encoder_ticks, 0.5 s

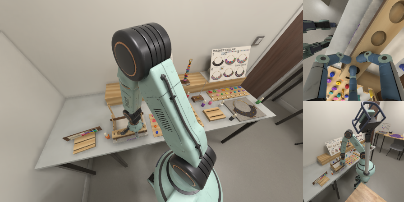R joints -4 26 138 -6 9 38, 329 21 874, 5 -1 -100, 87 -48 4, 17, tips 0 -15 132, 15 7 133, -16 8 133. Torso joints 307. Base. Head -43 49. Camera 27 157 1557, 48 -45 -75, -68 -73 0
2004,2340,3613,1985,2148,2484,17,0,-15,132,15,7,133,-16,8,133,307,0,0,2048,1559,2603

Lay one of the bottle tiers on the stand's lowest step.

2005,2357,3612,1977,2131,2490,2,0,-8,129,-13,-2,106,12,1,107,307,0,0,2048,1560,2603
